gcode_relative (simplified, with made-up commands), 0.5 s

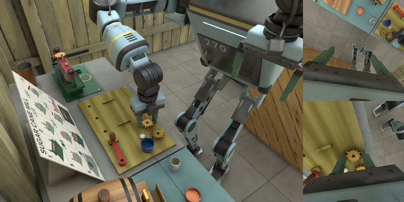R 457 -84 15, 0 0 -100, -93 38 0, 47. L 386 206 316, 0 0 -100, 0 -100 0, 110. Base. Camera 876 307 641, -55 -49 -67, -68 73 2

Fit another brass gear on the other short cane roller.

T1 G91 G1 X3.1 Y-18.9 Z43.4 A0.0 B0.0 C0.5 S36.8
